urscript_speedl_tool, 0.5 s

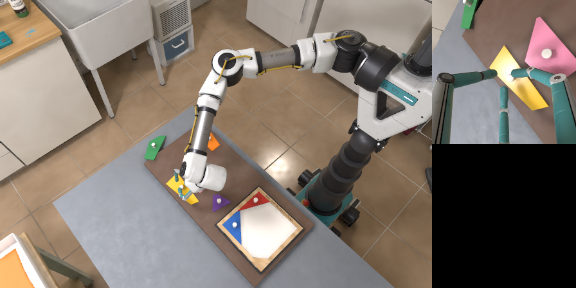R -141 1159 534, -44 84 31, 69 54 -49, 28, tips 0 -20 199, 18 10 199, -18 10 200. Base. Camera 1233, 0 85 53, 100 0 0

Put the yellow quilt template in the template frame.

speedl(in_tool([0.000, 0.011, 0.021, 0.00, 0.00, 0.00]), a=5)
rq_move(214)
set_thumb([0.000, 0.000, 0.000])
set_index([0.000, 0.000, 0.000])
set_middle([0.000, 0.000, 0.000])
set_base([0.000, 0.000, 0.000])
